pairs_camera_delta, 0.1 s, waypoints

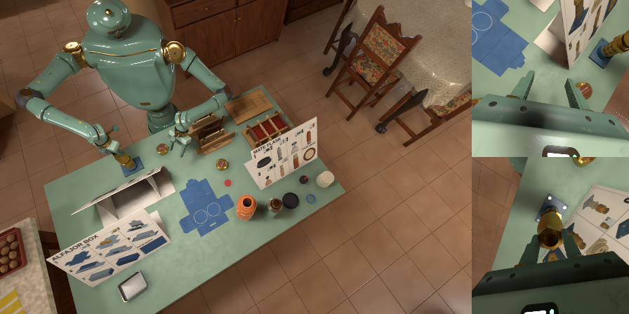R -624 -22 1191, -2 39 92, 96 27 -10, 42. L -321 -29 1228, -34 74 58, -82 -53 20, 62. Base. Camera 1303, 2 -40 -92

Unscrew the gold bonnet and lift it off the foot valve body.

R: position x=+0 y=-7 z=-18 rotation rx=+0.1 ry=+0.1 rz=+0.4 grip=-10 | L: position x=-17 y=+0 z=-3 rotation rx=-0.2 ry=+0.0 rz=-0.6 | base forward=+0 left=+1 turn_left=+0.0
